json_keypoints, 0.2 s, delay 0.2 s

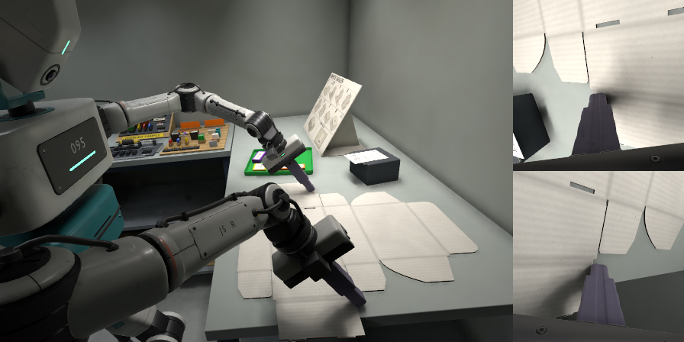R 657 -174 19, 58 1 -82, 82 1 58, 0. L 652 256 19, 54 1 -84, -84 -1 -54, 0. Base. Camera 509 -562 467, -2 91 -42, 100 -2 -10
{"right": {"points": [587.4, -175.2, 116.6, 648.7, -173.8, 13.0, 665.0, -173.5, 24.6]}, "left": {"points": [586.9, 254.6, 119.5, 643.6, 255.6, 13.3, 660.4, 255.8, 24.2]}, "base": [0.0, 0.0, 0.000]}

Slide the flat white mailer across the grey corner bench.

{"right": {"points": [524.0, -182.4, 119.3, 576.4, -182.1, 10.9, 593.9, -182.1, 21.2]}, "left": {"points": [522.8, 244.6, 120.4, 574.9, 245.1, 11.8, 592.1, 245.1, 21.9]}}
